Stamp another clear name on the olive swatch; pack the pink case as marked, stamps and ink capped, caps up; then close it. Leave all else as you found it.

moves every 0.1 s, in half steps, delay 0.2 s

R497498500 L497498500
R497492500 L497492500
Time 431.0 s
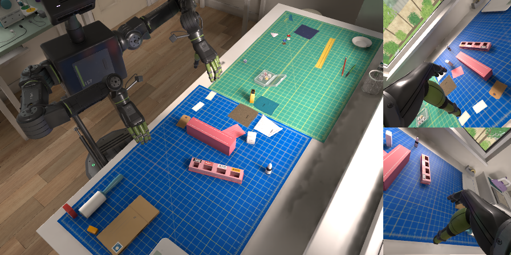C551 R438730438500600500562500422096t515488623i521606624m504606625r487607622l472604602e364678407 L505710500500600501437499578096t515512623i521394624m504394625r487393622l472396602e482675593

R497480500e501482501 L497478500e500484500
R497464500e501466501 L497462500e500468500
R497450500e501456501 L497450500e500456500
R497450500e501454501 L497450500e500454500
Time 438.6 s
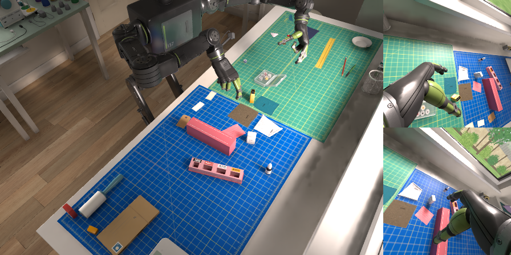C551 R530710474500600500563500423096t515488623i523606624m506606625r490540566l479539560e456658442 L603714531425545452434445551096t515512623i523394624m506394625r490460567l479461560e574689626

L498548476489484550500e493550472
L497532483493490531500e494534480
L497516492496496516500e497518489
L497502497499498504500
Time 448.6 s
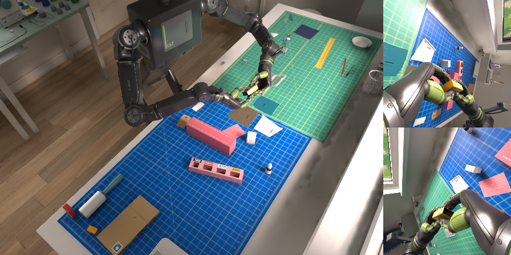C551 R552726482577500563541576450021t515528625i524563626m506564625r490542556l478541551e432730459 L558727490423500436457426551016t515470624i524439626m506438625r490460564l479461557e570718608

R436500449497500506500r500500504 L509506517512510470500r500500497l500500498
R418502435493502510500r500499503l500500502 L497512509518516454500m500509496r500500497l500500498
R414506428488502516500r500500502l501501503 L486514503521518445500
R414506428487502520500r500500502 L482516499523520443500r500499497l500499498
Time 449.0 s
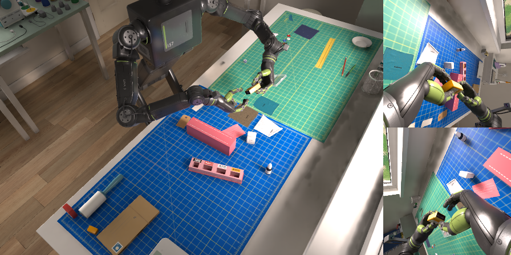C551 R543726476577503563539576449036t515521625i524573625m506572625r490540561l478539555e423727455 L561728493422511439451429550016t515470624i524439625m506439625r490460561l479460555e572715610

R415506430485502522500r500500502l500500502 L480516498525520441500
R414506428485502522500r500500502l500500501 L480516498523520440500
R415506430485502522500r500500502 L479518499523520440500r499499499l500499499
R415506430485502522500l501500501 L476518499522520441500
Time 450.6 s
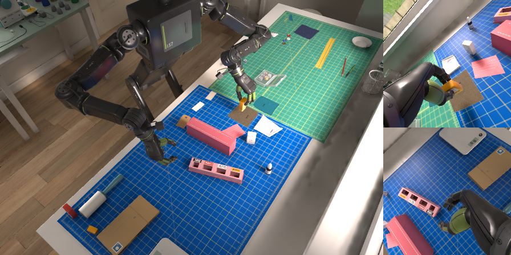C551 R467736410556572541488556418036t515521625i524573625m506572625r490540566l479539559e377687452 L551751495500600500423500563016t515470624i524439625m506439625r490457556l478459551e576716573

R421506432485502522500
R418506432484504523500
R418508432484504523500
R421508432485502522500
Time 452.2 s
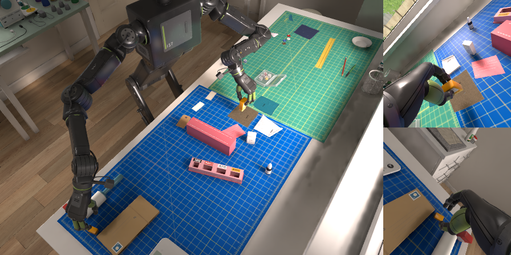C551 R398749352503600502462503408036t515521625i524573625m506572625r490540566l479539559e386692447 L551751495500600500423500563016t515470624i524439625m506439625r490457556l478459551e576716573

R502512504
hold
hold
hold
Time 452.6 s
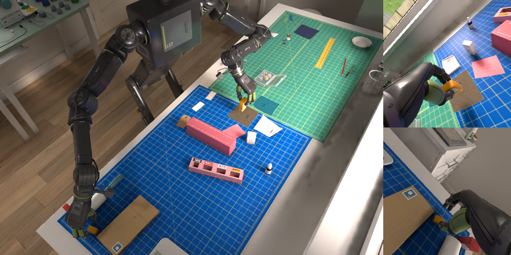C551 R396757349500600500462500408036t515521625i524573625m506572625r490540566l479539559e389695446 L551751495500600500423500563016t515470624i524439625m506439625r490457556l478459551e576716573

hold
hold
R504496504 L503500503
R506496505
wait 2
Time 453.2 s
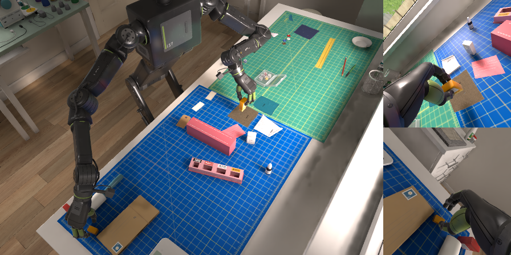C551 R396757349500600500462500408036t515521625i524573625m506572625r490540566l479539559e389695446 L551751495500600500423500563016t515470624i524439625m506439625r490457556l478459551e576716573

hold
L501508501500506500500e504494504
L503518503501510499500
L504530501500508497500
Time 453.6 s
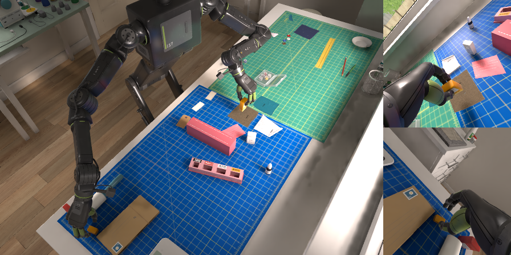C551 R397757350500600500462500408036t515521625i524573625m506572625r490540566l479539559e389695446 L551751495500600500423500564016t515470624i524439625m506439625r490457556l478459551e576716573

R499498504 L503536503500506497500
R495508506 L500530503
R490520507500502500500 L500520503500500500500
R488536510 L500514503
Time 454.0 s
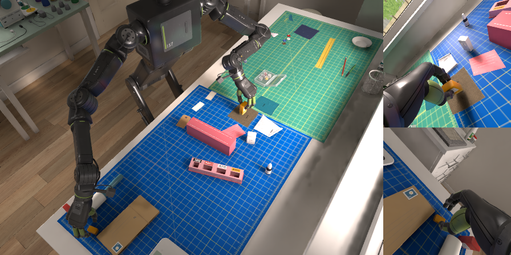C551 R396757350500600500462500408036t515521625i524573625m506572625r490540566l479539559e389695446 L552758495501600501427500568016t515470624i524439625m506439625r490457556l478459551e576716575

R488546510t500506500i500495500m500495500 L500512503
R490542507 L500514503
R499530504t500506500m500495500 L500514503
R500514503t500505500i499495500m500495500
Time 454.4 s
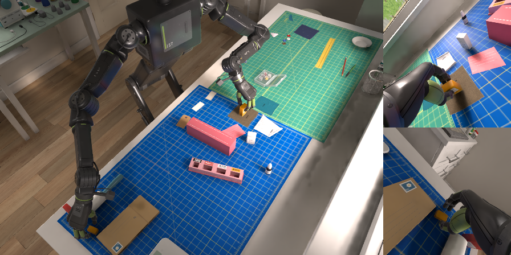C551 R394766351500600500461500408031t515524625i524570625m506570625r490540566l479539559e389698447 L552761495501600501427500568016t516470624i524439625m506439625r490457556l478459551e575717576

Rt500505500m500495500
Rt500505500i500495500m500495500
Rt499506499i500495500m500494500
Rt499502499i500495500m500499499
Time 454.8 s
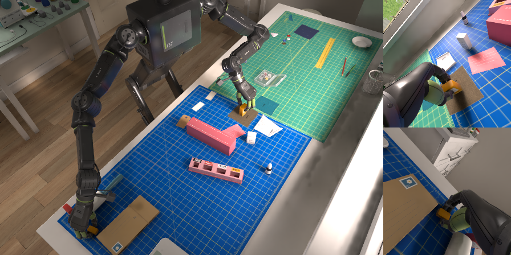C551 R394769351500600500461500408020t516529625i523565625m506564626r490540566l479539559e391700447 L552761495501600500427501568015t515470624i524439625m506439624r490457556l478459551e575718576

Rt500506499i500499500m500498499
Rt501514496i499497498m500495497r500501498l500500499
Rt502522493i499493497m499491496r500500497l500500497
R501498501t502523492i499491497m499490496r500500497
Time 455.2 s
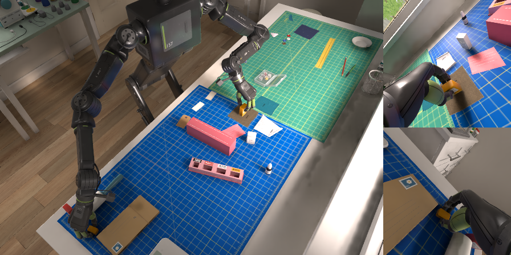C551 R394769351500600500461500408018t515529625i524562626m507562625r490540566l479539559e391700447 L552761495502600500427501568015t515470624i524439625m506439624r490457556l478459551e575718576

R501484501t502521493r500500497l501500497 L502506504
R501462501r500500497 L502498504t502481495i499509498
R501430501t501519494i498491497r500500497l500500498 L500484506
R503404506r500500497l500500498 L499466504500500503500
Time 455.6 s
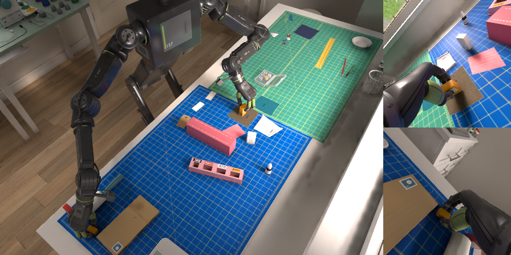C551 R394766351500600500461500408016t516531624i524562625m506562625r490540562l479540556e389698447 L552761495501600501427500568016t515470624i524439625m506439624r490457556l478459551e575718576

R519400521503500494500 L497454500497498509500e511482491
R537412537508500486500r500501497l500501498 L495452493494494516500
R557438553512498481500 L492460488490490526500
R572466564515496478500 L491472483488488533500
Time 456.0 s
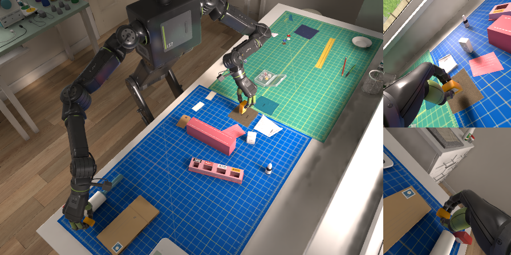C551 R397749354503600501461502408016t515531624i523562625m506562625r491540559l479540554e383691449 L552754494497600500426498567016t516470624i524439626m506439625r490457556l478459551e576716575

R579480571516496474500r499501499l500501499 L489476482489486536500
R580482572517496472500 L489478482487486537500
R579482571519496474500 L488478483487486537500
R579482571516498474500r500502499l500501499 L488478483489486536500
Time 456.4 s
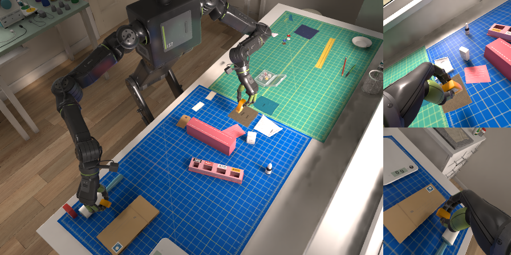C551 R412741367519597512465518408016t515531624i523562625m506562625r490541557l478541552e376685452 L548748490473596490422484560016t516470624i524439626m506439625r490457556l478459551e577715576

R579482571516498474500 L488480483489486536500
R582484571517496472500 L488480483486486536500e495506512
R582484571517496472500 L488480483486488536500
R582482571516496474500 L488480483486488536500
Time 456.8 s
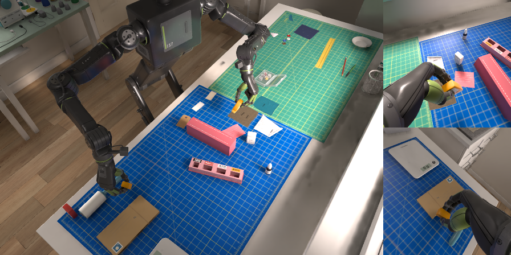C551 R430738382536590523472535410016t515531624i523562625m506562625r490543556l478542551e373682455 L545743485450584478422468554016t516470624i524439626m506439625r490457556l478459551e576717578

R579482571516498474500 L487482485489486536500
R579482571516498474500 L485480484489486536500
R579484571516496474500 L485480484487486537500
R580484572516496474500 L487482482487486537500
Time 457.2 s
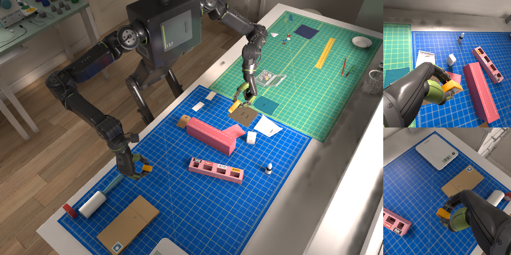C551 R448734397552578534482549415016t515531624i523562625m506562625r490543556l478542551e371681455 L541739481433566465428453550016t516470624i524439626m506439625r490457556l478459551e574719581

R580484569516496474500 L487482482487486534500
R580484569516496474500 L485482484487486534500
R579484571516496474500 L484482485487486537500
R580484572516498474500 L484482485487488537500
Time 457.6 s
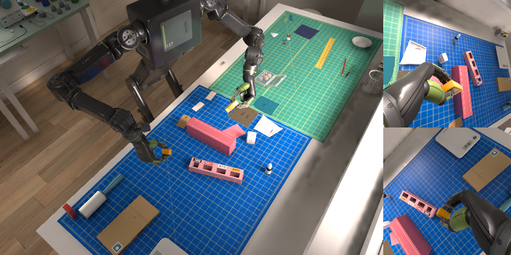C551 R466731413565562544495561421016t515531624i523562625m506562625r490543556l478542551e372682455 L537734476423542453437439548016t516470624i524439626m506439625r490457556l478459551e571724582

R580484569515498475500 L484482482487488534500t502482494i498510496m499508497
R582484571515496475500 L481482479487486534500
R580484572516496474500 L474484476490488532500
R580486572516498474500 L466488472491490527500
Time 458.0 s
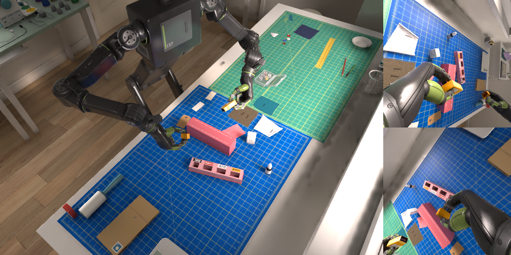C551 R484727428574544552509570429016t515531624i523562625m506562625r490543556l478542551e376688453 L534730471420516442451428549016t515470624i524439626m506439625r490457556l478459551e565730583

R580490569513498477500 L464492472494494516500
R575494564511498483500 L465496476
R558498549505498491500 L475496483
R538502533 L486498492
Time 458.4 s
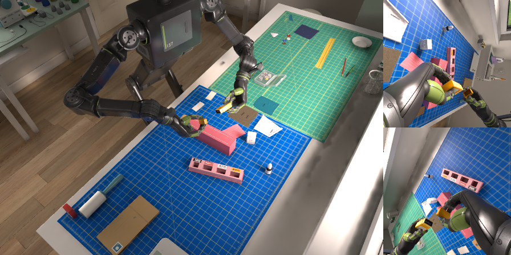C551 R502724443578524557523574437016t515531624i523562625m506562625r490543556l478542551e383698451 L527727464422500437460424550016t515470624i524439625m506439625r490457556l478459551e558736580

R518502516 L494498497
R505500507
R500498503
hold
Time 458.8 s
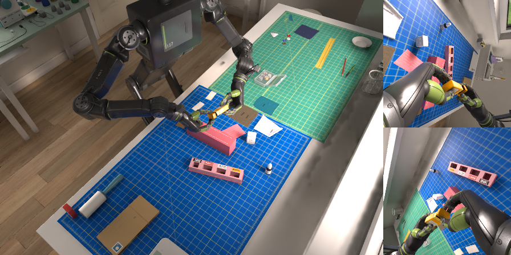C551 R509725448579521558525574438016t515531624i523562625m506562625r490543556l478542551e390704449 L524727462422500437459424550016t515470624i524439625m506439625r490457556l478459551e556737576

hold
hold
hold
R499500501
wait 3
R500496506497498497500 L499498501
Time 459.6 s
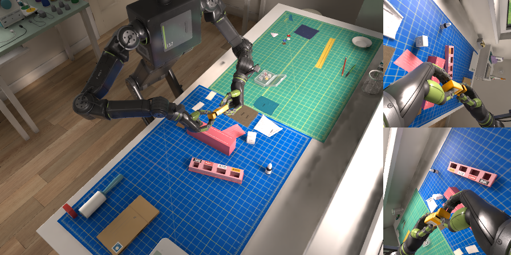C551 R509725448579521558525574438016t515531624i523562625m506562625r490543556l478542551e390704450 L524727462422500437459424550016t515470624i524439625m506439625r490457556l478459551e556737576

R502494507496498496500 L497498500
R503494508494498497500 L494498500
R505496507 L494498500
R503502506500500500500 L497498500
R502508504
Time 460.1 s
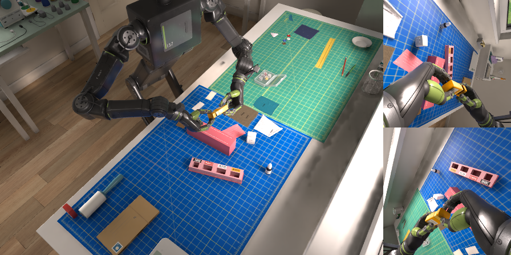C551 R509724449578522559528572437016t515531624i523562625m506562625r490543556l478542551e390704450 L523727462422500437459424550016t515470624i524439625m506439625r490457556l478459551e556737575

R502508504503500497500 L499498501
R502504504504498493500
R502502504509496487500 L497496500
R503504503515496484500e495508506 L497496500
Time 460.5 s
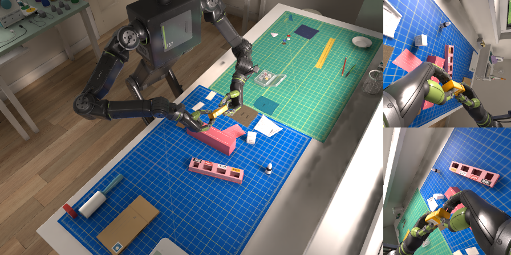C551 R510726449578520559528573437016t515531624i523562625m506562625r490543556l478542551e390705450 L523727461422500437459424550016t516470624i524439625m505439625r490457556l478459551e556737575

R503502503516494482500 L497498500e504498498
R503502503512494484500 L497498500
R504498504507498490500 L497498500
L497498500
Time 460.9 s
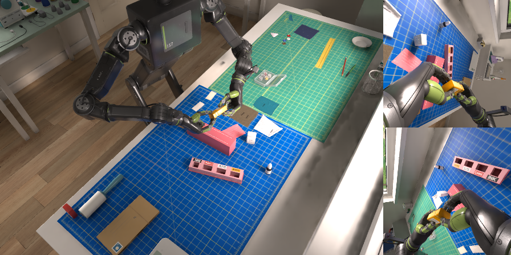C551 R510726450578506563538574445016t515531624i523562625m506562625r490543556l478542551e389707451 L522727461422500437459424550016t516470624i524439625m505439625r490457556l478459551e556737574

hold
R500496503500500500500
hold
hold
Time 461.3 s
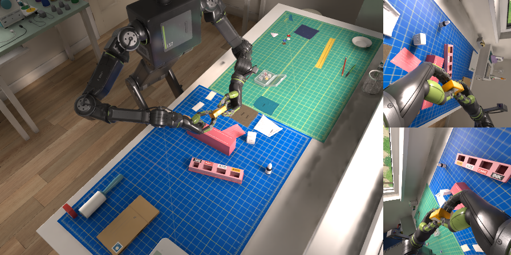C551 R511726450577501564542574448016t515531624i523562625m506562625r490543556l478542551e389709452 L522727460422500437459424550016t516470624i524439625m505439625r490457556l478459551e556737574

R506498505t502522492i499489496m500489495 L496498499t502478492i498512496m500509496
R512498511t503530487i498485494m499485493 L490498493t503470487i497516494m500513494
R513498515t503532487i498485494 L486498492t503469487i497517494m500514494
R515496519 L481498491
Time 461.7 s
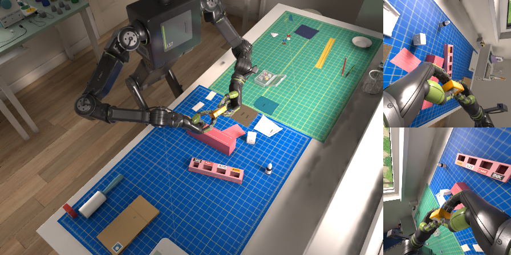C551 R511726450577501564542574448015t515531624i523562625m506561625r490543556l478542551e389709452 L522727460422500437459424550016t516470624i524439625m506439625r490457556l478459551e556737574

R518496522 L477496490
R519496526t504533486i498486496 L474496490
R519496526 L473496491
hold
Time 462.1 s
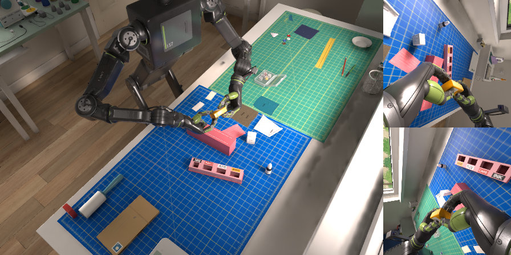C551 R512726450578501563541574447015t514531624i524561624m505561624r490543556l478542551e390709452 L522727459423501436458424550015t515469624i523439625m507439625r490457556l478459551e555737573

R518496528
hold
R511496524 L479494497
R505496518 L486494501
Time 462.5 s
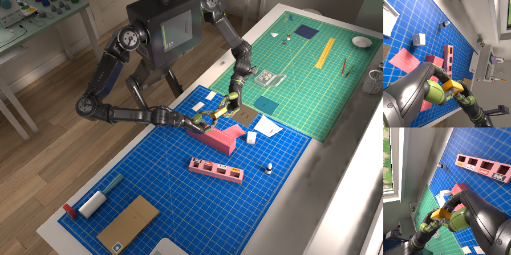C551 R512726450578502562541574447014t514532624i524561625m505561624r490543556l478542551e390709452 L522728459423501436458424549015t515469624i523439625m507439624r490457556l478459551e555738573

R502496513 L492494503
R499496507 L496496504
R500498506
hold
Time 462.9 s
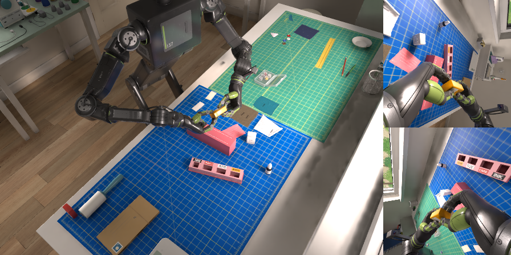C551 R511726450577501563542574448015t514532624i524561625m505561625r490543556l478542551e390709452 L521727460422500437459424550015t515469624i523439626m507439625r490457556l478459551e555737573

hold
R499498504 L499496504
R497498503 L502496507
R499498501
hold
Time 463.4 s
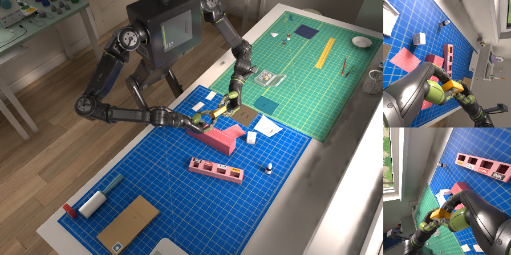C551 R511726450577500564542574448015t514532624i524562625m505562625r490543556l478542551e389709452 L521727460422500437459424550015t515469624i523439626m507439625r490457556l478459551e555737574

hold
Rt504529488i498487495m500486494 Lt502484495i499509497m499508497
Rt503526490i498489496m500487495 L504498504t500499500i500501500m500501500
Rt503524491i498490496m500488495 Lt500502500i500498500m500498500
R496498499t502522492i498491497m500489495 L507498507t500503500i500496500m500496500
R487498491t502521493 L516498515t500509499i500488499m500489499r500501502l500501501
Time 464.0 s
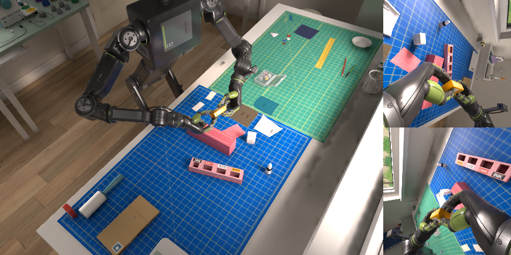C551 R511726450577500564542574448015t515531624i524562625m506562625r490543556l478542551e389709452 L521727460422500437459424550017t515471624i524439626m506439625r490457556l478459551e555737574

R479498481497500503500t502520493i499491497m499490495 L525498523t500509500m500490500r500504504l501503503
R489498465488500516500i499492497 L542498539t500505500i500493500m500494500r500501505l501502505
R508498453476502532500t502519494m499490496 L556498549i500499500r500501503
R526498445466504545500 L550498543t500499500r500499504
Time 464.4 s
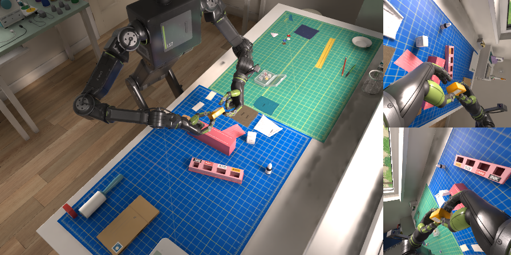C551 R508726448577502563541574447015t515531624i523562625m507562625r490543556l478542551e388707453 L525727463422500437459424550035t515478624i524429625m506429625r490458558l478460552e557737577

R536498443464506551500 L535498530r500499503l500500502
R539498443462508552500i499492498 L516498515r500500503
R540500445461508554500 L504498507l500500502
R542500446461506554500
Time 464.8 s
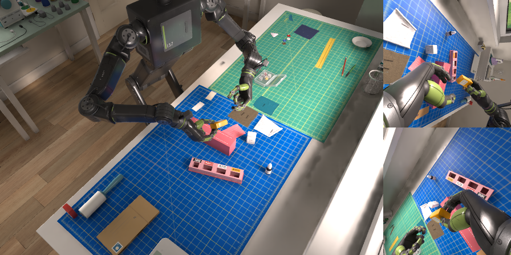C551 R512728436573538557518570431016t515531624i523562625m506562625r490543556l478542551e399703445 L535727471422500437459424550037t515479624i524428625m506428625r490459563l479461557e562733586

R543500447461506554500 L499498501r500501501l500500502
R542502449461506554500 Lr500501501
R545504449461506554500t501518494 Lr500501501
R546506450461506554500 Lr500500501
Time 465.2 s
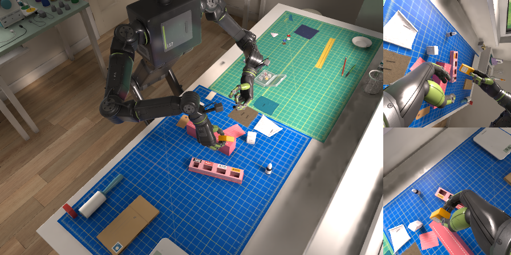C551 R520730422552576538490550414016t515531624i523562625m506562625r490543556l478542551e423697438 L535727471422500437459424550037t515479624i524428625m506428625r490459565l478461559e562733587

R545512452462506552500
R537532460468504544500
R524552471476502532500
R512554484486502517500
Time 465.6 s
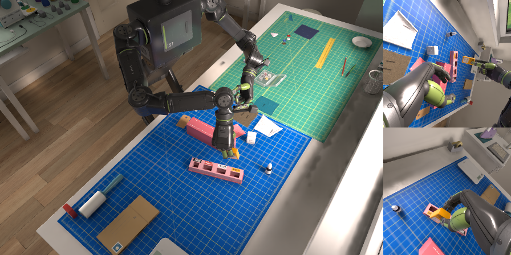C551 R529732410518598511472516406016t515531624i523562625m506562625r490543556l478542551e451688440 L535727472422500437459424550037t515479624i524428625m506428625r490460566l478461560e562733587

R503544497496500507500
R497526503
hold
hold
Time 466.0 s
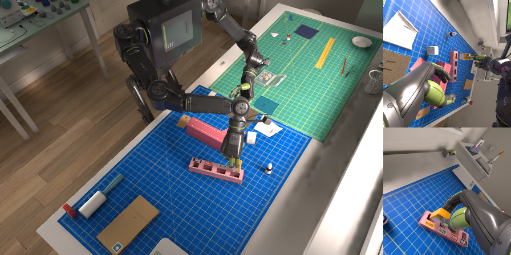C551 R532742405502600500469501405016t515531624i523562625m506562625r490543556l478542551e463689446 L536727472422500437459424550037t515479624i524428625m506428625r490460566l478461560e562733587

hold
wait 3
R496498502 L497498500
hold
R497498500
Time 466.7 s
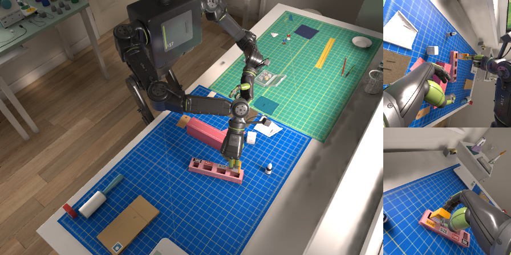C551 R532744405502600500469501405016t515531624i523562625m506562625r490543556l478542551e463690446 L535727472422500437459424550037t515479624i524428625m506428625r490460566l478461560e562733587

hold
Rt500518495i500493498
R499498501
R499510499497498500500
R498522496494494503500
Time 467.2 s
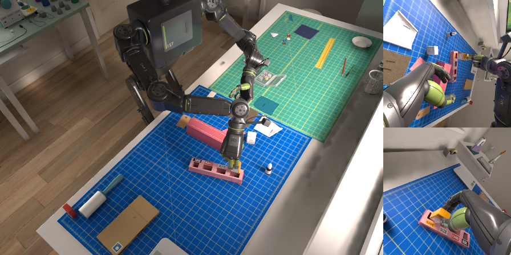C551 R532744405502600500469501405016t515531625i524562625m506562625r490543556l478542551e463690446 L535727471422500437459424550037t515479624i524428625m506428625r490460566l478461560e562733587

R500524497
R499518499497498500500
R497520500
R497522500
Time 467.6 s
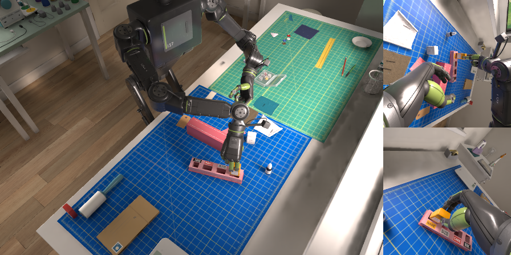C551 R532748404501600498472498404016t515531625i524562625m506562625r490543556l478542551e463691446 L535727471422500437459424550037t515479624i524428625m506428625r490460566l478461560e562733587

R499526501
R499524501
R499516501
hold
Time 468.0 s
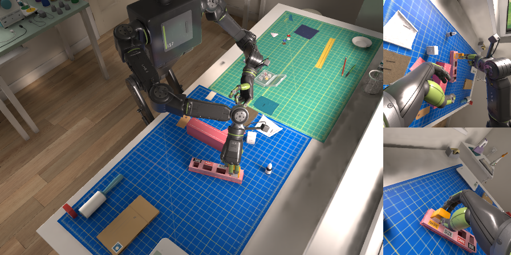C551 R532753404501600497472498404016t515531625i524562625m506562625r490543556l478542551e464694447 L535727472422500437459424550037t515479624i524428625m506428625r490460566l478461560e562733587

hold
R499498501t501514496i499495499m499492497
R499496501t500505499i500498500m500497499
Rt500499500i500501500m500501500
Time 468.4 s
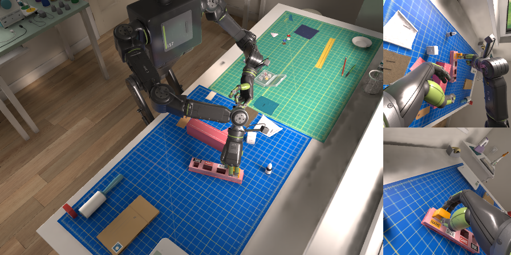C551 R532755404501600497472498404016t515531625i524562625m506562625r490543556l478542551e464695448 L535727472422500437459424550037t515479624i524428625m506428625r490460566l478461560e562733587

R497492500t500497500i500503500m500503500
R497480500t500495500i500505500m500505500
R493466499t500489499i500510499m500511499r500498504l501498503
R466458490t500492500i500507500m500508500r500499504l501497504
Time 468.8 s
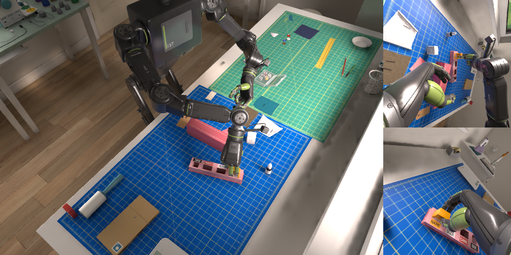C551 R532755404501600497472498404020t515529625i524564626m506564626r490543556l478542551e464695448 L535727471422500437459424550037t515479624i524428625m506428625r490460566l478461560e562733587

R436456478500502500500t500496500i499504500m500504500r500498507l500499503
R411472469r500500504l500499502e419494463
R401488465503502500500r500500503l500500502e410500468
R395498463503504500500r500500502e406504475 L497498500
